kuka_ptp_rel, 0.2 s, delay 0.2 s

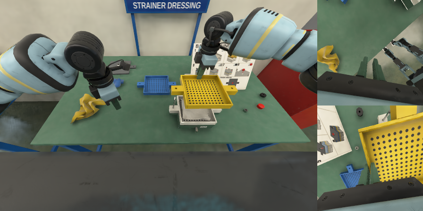R joints 115 32 -95 77 -84 90 135, 575 -202 230, -1 1 -100, -100 -1 1, 6. L joints 101 42 -73 122 90 -102 21, 396 165 235, 1 -1 -100, -85 -53 0, 16. Torso joints 465. Base. Head 0 54. Camera 149 0 573, 58 0 -81, 0 -100 0

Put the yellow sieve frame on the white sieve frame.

R: PTP_REL {A1 -0.36, A2 -0.02, A3 -0.13, A4 -0.20, A5 -0.22, A6 -0.36, A7 -0.20}
R: GRIP(0.5)
